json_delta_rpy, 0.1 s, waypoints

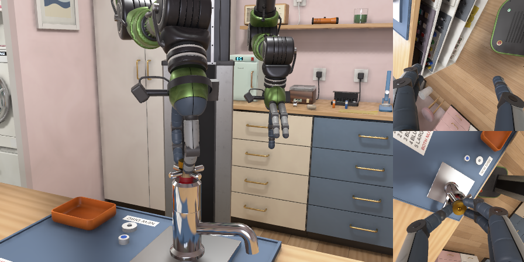R 666 4 189, -18 -4 -98, -96 -21 19, 17, tips 0 -18 145, 12 17 146, -12 17 146. L 254 221 121, 44 0 -90, -90 0 -44, 126, tips 0 75 145, 12 -74 147, -12 -74 147. Base. Camera 1268 41 375, -97 -3 -22, -3 100 0

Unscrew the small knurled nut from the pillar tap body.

{"right": {"position": {"x": 0.0, "y": -0.8, "z": 0.2}, "rotation": {"roll": 0.1, "pitch": 0.2, "yaw": -0.6}, "grip": 0.02, "thumb": {"thumb_x": 0.0, "thumb_y": -1.0, "thumb_z": 0.0}, "index": {"index_x": 0.0, "index_y": -1.0, "index_z": 0.0}, "middle": {"middle_x": 0.0, "middle_y": -1.0, "middle_z": 0.0}}, "left": {"position": {"x": -0.4, "y": -0.6, "z": 0.4}}, "base": {"forward": -0.2, "left": 0.0, "turn_left": 0.0}}
